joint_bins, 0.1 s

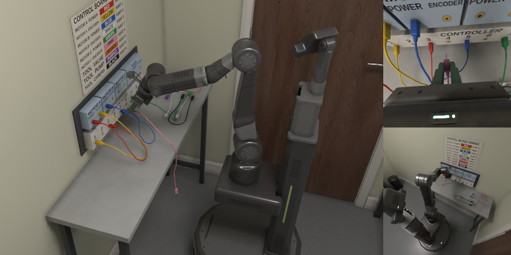R joints -18 13 91 -12 46 23, 568 59 174, 53 1 -85, 1 -100 0, 13. Torso joints 274. Base. Camera -84 1382 1177, 22 -77 -60, -96 -29 1

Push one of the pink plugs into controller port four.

131 137 128 128 119 127 1 128 128 128 128
